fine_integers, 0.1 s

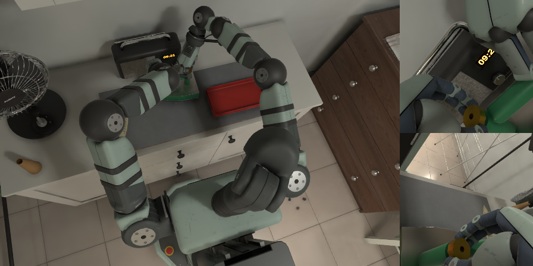R 547 -62 146, 1 -1 -100, -65 76 -1, 20, tips 14 23 104, 20 56 106, 5 55 105, -8 36 47. L 547 49 147, 0 -1 -100, -100 -8 0, 20, tips 13 -23 104, 20 -55 106, 5 -55 105, -8 -35 48. Base. Camera 42 139 1016, 28 -18 -94, -30 -95 10
54740,-6189,14603,-10910,29440,-222,1962,1378,2319,10410,2009,5590,10553,479,5492,10524,-845,3606,4698,54734,4907,14685,23032,-21289,140,1964,1308,-2290,10419,2001,-5544,10562,488,-5484,10465,-816,-3527,4754,0,0,0

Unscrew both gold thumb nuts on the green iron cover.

54776,-6129,14635,-10816,29467,-241,486,1178,2919,10310,1909,5090,10452,479,5191,10423,-843,3610,4688,54718,4846,14673,23011,-21303,106,463,1407,-3289,10219,1892,-4844,10362,488,-5084,10365,-813,-3523,4750,6,-3,0
